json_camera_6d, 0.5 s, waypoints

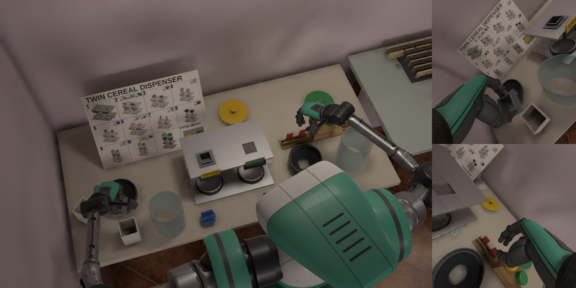R 318 -66 1826, -4 49 87, -62 -70 37, 15, tips 15 32 124, 24 61 125, 7 62 125, -10 40 66, -21 39 59. L -319 192 1645, 3 53 85, 1 85 -53, 39, tips 14 -20 124, 23 -71 125, 6 -77 126, -10 -43 56, -22 -42 51. Base. Camera 2464, -2 -50 -86
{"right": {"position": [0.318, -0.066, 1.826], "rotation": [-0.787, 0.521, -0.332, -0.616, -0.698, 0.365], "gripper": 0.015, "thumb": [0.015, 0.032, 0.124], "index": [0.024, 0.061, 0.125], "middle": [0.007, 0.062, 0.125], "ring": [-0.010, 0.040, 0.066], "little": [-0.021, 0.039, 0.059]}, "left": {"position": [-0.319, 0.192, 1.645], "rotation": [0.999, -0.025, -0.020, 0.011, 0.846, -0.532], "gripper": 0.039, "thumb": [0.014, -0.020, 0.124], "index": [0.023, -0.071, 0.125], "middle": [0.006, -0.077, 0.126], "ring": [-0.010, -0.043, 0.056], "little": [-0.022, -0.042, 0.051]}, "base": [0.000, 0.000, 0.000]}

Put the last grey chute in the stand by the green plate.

{"right": {"position": [0.318, -0.066, 1.826], "rotation": [-0.787, 0.520, -0.332, -0.616, -0.698, 0.365], "gripper": 0.015, "thumb": [0.015, 0.032, 0.124], "index": [0.024, 0.061, 0.125], "middle": [0.007, 0.062, 0.125], "ring": [-0.010, 0.040, 0.066], "little": [-0.021, 0.039, 0.059]}, "left": {"position": [-0.148, 0.089, 1.658], "rotation": [0.877, 0.368, -0.310, -0.479, 0.725, -0.495], "gripper": 0.024, "thumb": [0.016, -0.042, 0.119], "index": [0.022, -0.062, 0.123], "middle": [0.006, -0.061, 0.122], "ring": [-0.011, -0.043, 0.056], "little": [-0.022, -0.042, 0.051]}, "base": [0.000, 0.000, 0.000]}
